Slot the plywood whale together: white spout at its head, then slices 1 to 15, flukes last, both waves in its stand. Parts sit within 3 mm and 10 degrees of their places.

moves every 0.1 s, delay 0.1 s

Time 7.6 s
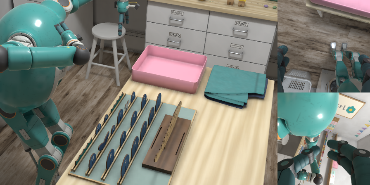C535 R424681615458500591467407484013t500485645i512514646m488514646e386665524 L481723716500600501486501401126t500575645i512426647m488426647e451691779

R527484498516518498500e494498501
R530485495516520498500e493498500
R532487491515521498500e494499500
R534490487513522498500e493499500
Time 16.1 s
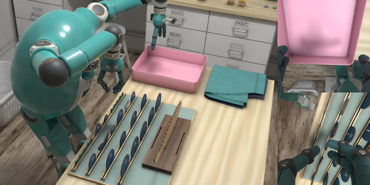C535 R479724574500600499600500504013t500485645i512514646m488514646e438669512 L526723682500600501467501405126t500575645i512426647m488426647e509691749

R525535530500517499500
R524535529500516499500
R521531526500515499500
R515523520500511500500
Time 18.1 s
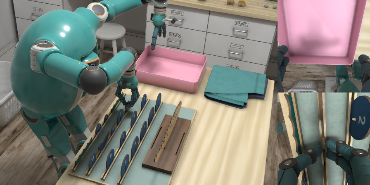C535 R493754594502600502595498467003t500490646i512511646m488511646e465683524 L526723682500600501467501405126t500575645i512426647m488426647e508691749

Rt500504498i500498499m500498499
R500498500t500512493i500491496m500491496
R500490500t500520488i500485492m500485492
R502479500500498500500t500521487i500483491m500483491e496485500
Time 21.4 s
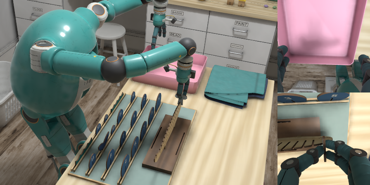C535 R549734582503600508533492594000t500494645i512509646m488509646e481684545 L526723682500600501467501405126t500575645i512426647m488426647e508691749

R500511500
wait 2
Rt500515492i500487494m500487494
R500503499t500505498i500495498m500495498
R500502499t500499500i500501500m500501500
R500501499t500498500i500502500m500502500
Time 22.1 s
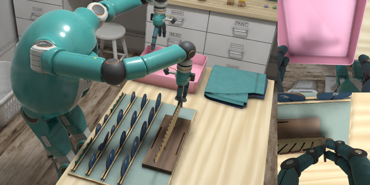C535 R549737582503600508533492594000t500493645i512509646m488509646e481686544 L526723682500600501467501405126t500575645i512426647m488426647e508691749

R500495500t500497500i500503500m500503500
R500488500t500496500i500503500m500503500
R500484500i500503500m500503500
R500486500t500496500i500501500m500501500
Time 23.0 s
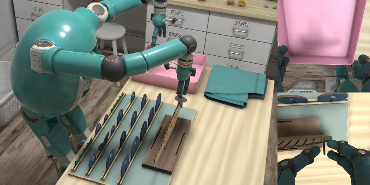C535 R549731582503600508533492594012t500485645i512514646m488514646e481683545 L526723682500600501467501405126t500575645i512426647m488426647e508691749

R489489492500508500500
R479492484499516500500e484489477
R471498478499523501500
R466503474499527502500
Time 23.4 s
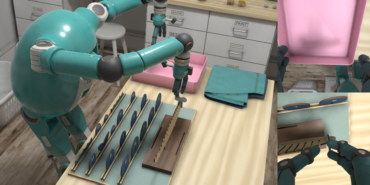C535 R544728578504600507545492589012t500485645i512514646m488514646e477680539 L526723682500600501467501405126t500575645i512426647m488426647e508691749

R465507473499528502500
R466509474499527502500
R465509475499527502500
R465511475500528502500
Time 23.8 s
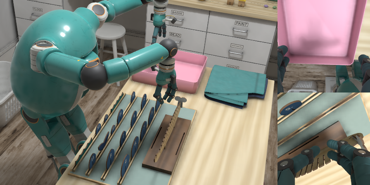C535 R529730567504600504577494564012t500485645i512514646m488514646e464680525 L526723682500600501467501405126t500575645i512426647m488426647e508691749

R466511474500528501500
R466512474500527502500e465497479
R466512475500527502500
R466513475500527502500
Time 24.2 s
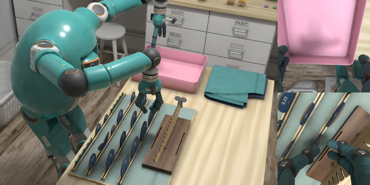C535 R513735555504600503596496526012t500485645i512514646m488514646e449679514 L526723682500600501467501405126t500575645i512426647m488426647e508691749

R466514475500527502500
R468513476500526501500
R471512478500523501500
R479509484500517501500
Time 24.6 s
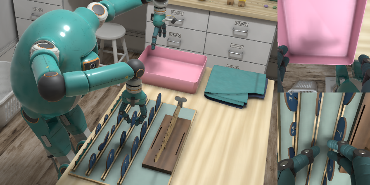C535 R499741545503600502599497486012t500485645i512514646m488514646e432679507 L526723682500600501467501405126t500575645i512426647m488426647e508691749

R487506490500511501500
R493503495500505501500
hold
hold
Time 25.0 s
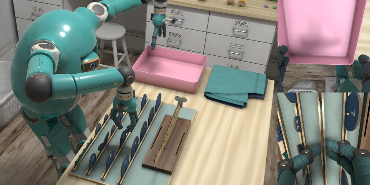C535 R492744540502600502595498468012t500485645i512514646m488514646e424679505 L526723682500600501467501405126t500575645i512426647m488426647e508691749

hold
R499502500500500500500
R498505499500501500500
R498511499
R499515500t500503500i500497500m500497500
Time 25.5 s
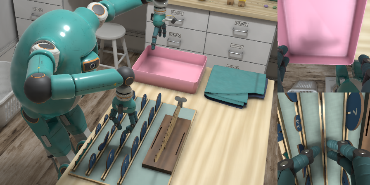C535 R491745539502600502594499467012t500485645i512514646m488514646e424680505 L526723682500600501467501405126t500575645i512426647m488426647e508691749

R500512501t500504500i500496500m500496500
R500506501
R500502500t500504500i500496500m500496500
Rt500504500i500496500m500496500
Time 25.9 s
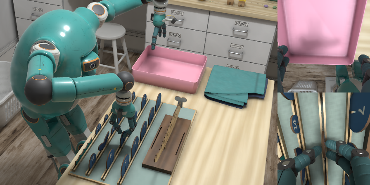C535 R491750539502600502594499467006t500488645i512511646m488511646e424681505 L526723682500600501467501405126t500575645i512426647m488426647e508691749

Rt500504500i500496500m500496500
Rt500499500i500501500m500501500
R500499500t500508496i500494497m500494497
R500490500t500516491i500488494m500488494
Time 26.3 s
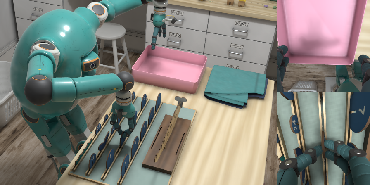C535 R491750539502600502594499467002t500489645i512509647m488509647e424681505 L526723682500600501467501405126t500575645i512426647m488426647e508691749

R502478501t500522488i500483492m500483492
R511466506500499500500t500520489
R521459513500497500500e523488507
R530462520500491500500e535489512
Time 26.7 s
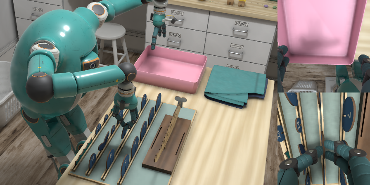C535 R494738541502600502595498468000t500492644i512508646m488508646e425679506 L526723682500600501467501405126t500575645i512426647m488426647e508691749

R535470523500483500500e540493514
R535478523500478499500e541495517
R534482523500475499500
R534484523500472498500
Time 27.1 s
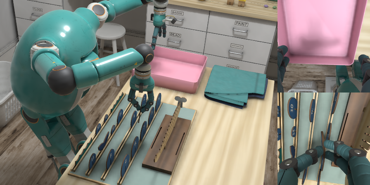C535 R509726551502600502600498495000t500492644i512507646m488508646e442676511 L526723682500600501467501405126t500575645i512426647m488426647e509691749

R533488522500471498500
R532490521500471498500
R532491521500470498500
R531493521501470499500
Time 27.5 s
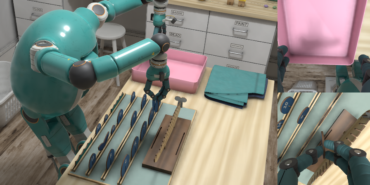C535 R524720561503600503592496538000t500492644i512507646m488508646e457675520 L526723682500600501467501405126t500575645i512426647m488426647e509691749

R530495520501470499500e526499525
R530496520501468498500
R530497520501468498500
R528503519501470499500
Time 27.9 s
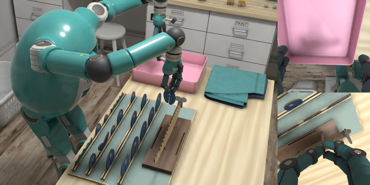C535 R537718570503600505565494576000t500492644i512507646m488508646e469676532 L526723682500600501467501405126t500575645i512426647m488426647e508691749

R525505517501474498500
R517508512501481498500
R509510506501488499500
R504507502
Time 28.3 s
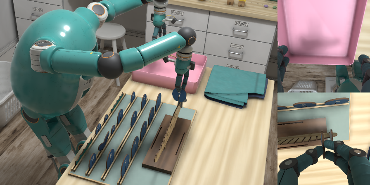C535 R546720576502600507535493593000t500492644i512507646m488508646e478678542 L526723682500600501467501405126t500575645i512426647m488426647e508691749

hold
R500500500
hold
R500501500
R500503500
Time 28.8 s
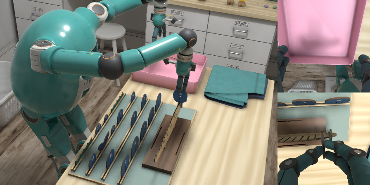C535 R547722577502600507533492594000t500492644i512507646m488508646e479680543 L526723682500600501467501405126t500575645i512426647m488426647e508691749

R499506500501500499500
R499510500
R499513499
R500515499e501503498
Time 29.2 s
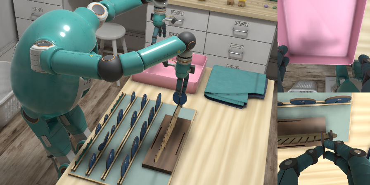C535 R547725577503600508533491594000t500492644i512507646m488508646e478681542 L526723682500600501467501405126t500575645i512426647m488426647e508691749

R500515500
R500516501
R500515500
R500512500
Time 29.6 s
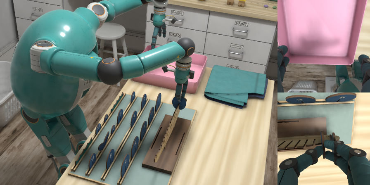C535 R547731577503600508533491594000t500492644i512507646m488507646e478683540 L526723682500600501467501405126t500575645i512426647m488426647e508691749

R500509500
hold
Rt500518490i500484492m500483492
hold
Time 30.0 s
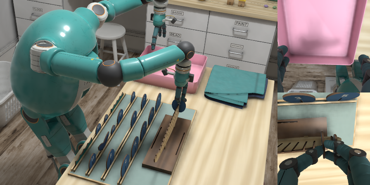C535 R547734577503600508533491594000t500492644i512507646m488507646e478685540 L526723682500600501467501405126t500575645i512426647m488426647e508691749

hold
Rt500509495i500491496m500492496
R500499500t500501500i500499500m500500501
Rt500499500i500502500m500502500
R500498500t500498500i500503500m500503500
R500495500t500497499i500503499m500503499
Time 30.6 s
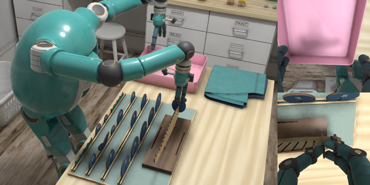C535 R547734577503600508533491594001t500491645i512509646m488509647e478685540 L526723682500600501467501405126t500575645i512426647m488426647e508691749

R500491500
R499489499t500498500i500502500m500502500
R498490498t500498501i500502501m500502501
R493494495t500498501i500502501m500502501
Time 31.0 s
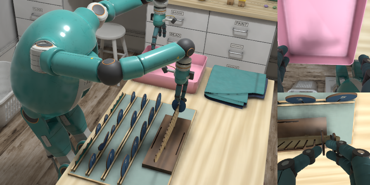C535 R547730576503600508533491594007t500488644i512512645m488512646e478684540 L526723682500600501467501405126t500575645i512426647m488426647e508691749

R489500493t500498501i500502501
R492506494t500498501m500502500
R497510498
R500511500i500501500m500501500
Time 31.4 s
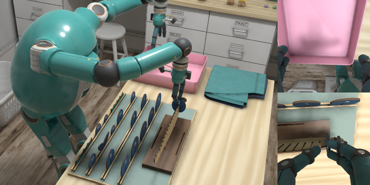C535 R543730574503600508533491594011t500486645i512513646m488514647e475683536 L526723682500600501467501405126t500575645i512426647m488426647e508691749

R500512500
R500513500
R500513500
R500510500m500502501
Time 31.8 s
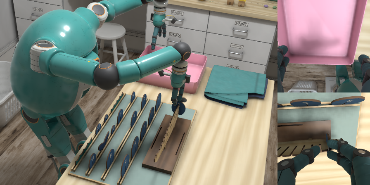C535 R543734574504600508533491594012t500485645i512514647m488514646e475686536 L526723682500600501467501405126t500575645i512426647m488426647e508691749

R500507500
R500505500
Rm500502502
Rm500503502
hold
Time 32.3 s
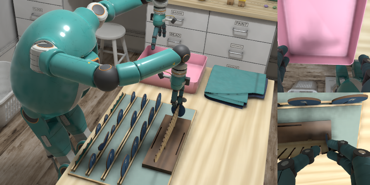C535 R543736574504600509533491594011t500485645i512514647m488513646e475687535 L526723682500600501467501405126t500575645i512426647m488426647e508691749

R499503499
R498496500499502501500m500504502
R496487503499505501500m500504502
R490483509499515501500m500501501e497486500
R483486515499526501500m500499499e495485497
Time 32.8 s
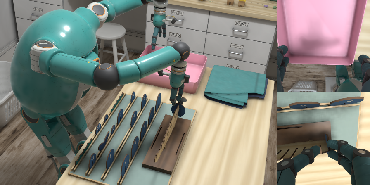C535 R542733575504600508539491592013t500485645i512514647m488516648e475686535 L526723682500600501467501405126t500575645i512426647m488426647e509691749

R479494518499532501500m500498499
R477500518498533502500
R478502519498534502500
R478505519499534501500
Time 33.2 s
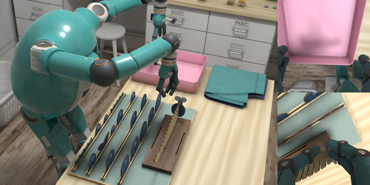C535 R533731583504600504576494564013t500485645i512514647m488515647e473681534 L526723682500600501467501405126t500575645i512426647m488426647e509691749

R478506519500534501500e498494500
R478507518500534502500
R478509518500534502500
R478512518500533502500
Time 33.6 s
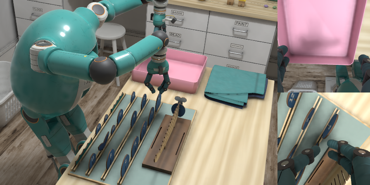C535 R523734592504600502598496518013t500485645i512514647m488515647e472679534 L526723682500600501467501405126t500575645i512426647m488426647e508691749

R479512517500531501500
R482512515500527501500
R487511510500520501500
R493510506500512501500e502500502
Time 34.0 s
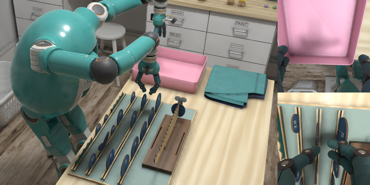C535 R514739599503600501597497475012t500485645i512514647m488515647e473679535 L526723682500600501467501405126t500575645i512426647m488426647e508691749

R497506503
R499502501500502500500
hold
hold
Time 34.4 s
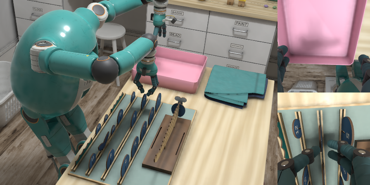C535 R513741600502600501595498467012t500485645i512514647m488515647e474679535 L526723682500600501467501405126t500575645i512426647m488426647e509691749

R497502502501499501500
R495505504502499501500
R496510503
R499514501t500504500i500496500m500495500
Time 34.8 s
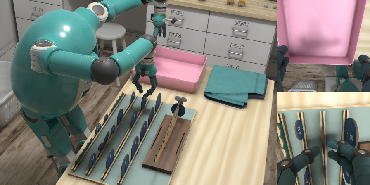C535 R512743601502600502595499468013t500485645i512514647m488515647e474680535 L526723682500600501467501405126t500575645i512426647m488426647e509691749

R500512500t500505500i500495500
R500507500t500505500i500495500m500494500
R500503500t500505500i500495500m500494500
Rt500505500i500495500m500494500
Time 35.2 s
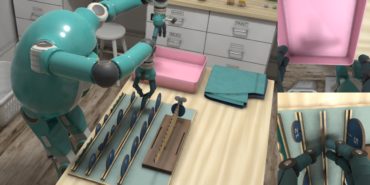C535 R512747601501600502595499468004t500489645i512510647m488510647e474682535 L526723682500600501467501405126t500575645i512426647m488426647e509691749

Rt500501500i500499500m500499500
Rt500509496i500494497m500493497
R500499500t500517491i500487494m500487493
R500490500t500523486i500483491m500482490
R501480499500499500500
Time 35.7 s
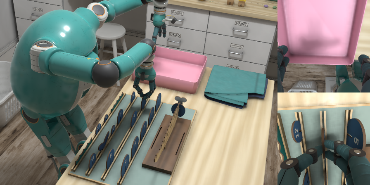C535 R511747601501600502595499468000t500492646i512508647m488508647e474683535 L526723682500600501467501405126t500575645i512426647m488426647e509691749

R506472495500490499500i500482491m500482491
R512469490500480499500t500521488
R516472487500473500500e496490499
R518477485500469499500e497492500
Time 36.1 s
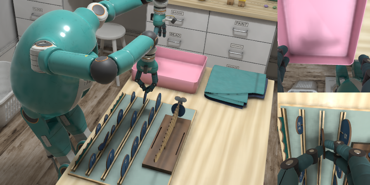C535 R514736599502600503598498483000t500493645i512508646m488508647e472678534 L526723682500600501467501405126t500575645i512426647m488426647e509691749

R519480484500468499500
R520481484500467499500
R520484484501467499500
R521484483501467498500
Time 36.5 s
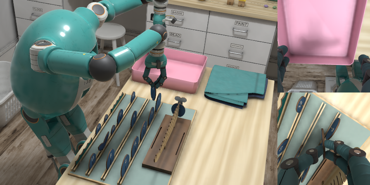C535 R521727593502600503597497524000t500493645i512508646m488508647e472676534 L526723682500600501467501405126t500575645i512426647m488426647e508691749

R521485482501467498500
R522486482500467498500
R523488481500468499500e503497506
R525489480501469499500
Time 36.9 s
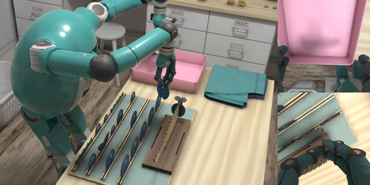C535 R531719584503600505569494572000t500493645i512508646m488508647e473677535 L526723682500600501467501405126t500575645i512426647m488426647e508691749

R526492479501473499500
R526495479501479499500
R519503484500488499500
R511509490
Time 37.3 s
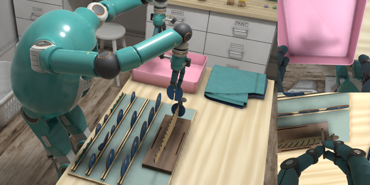C535 R543716574501600507536493593000t500493645i512508646m488508647e476677540 L526723682500600501467501405126t500575645i512426647m488426647e508691749

R505508495500499499500
hold
hold
hold
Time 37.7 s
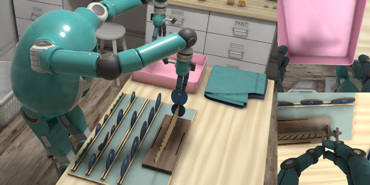C535 R546718572502600507532492594000t500493645i512508646m488508647e477679541 L526723682500600501467501405126t500575645i512426647m488426647e508691749

R499501501
R499504501
R499509500
R499513500
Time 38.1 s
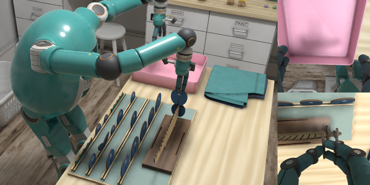C535 R545719572502600507532493594000t500493645i512508646m488508647e477679540 L526723682500600501467501405126t500575645i512426647m488426647e508691749

R499514500
R500515500
R500516500
R500516500
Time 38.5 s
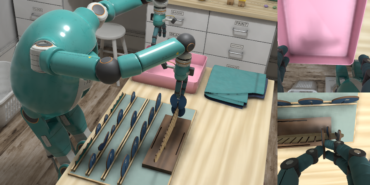C535 R545725572502600507532492594000t500493645i512508646m488508646e477682539 L526723682500600501467501405126t500575645i512426647m488426647e508691749

R500516500
R500515500e499504497
R500512500
R500508500
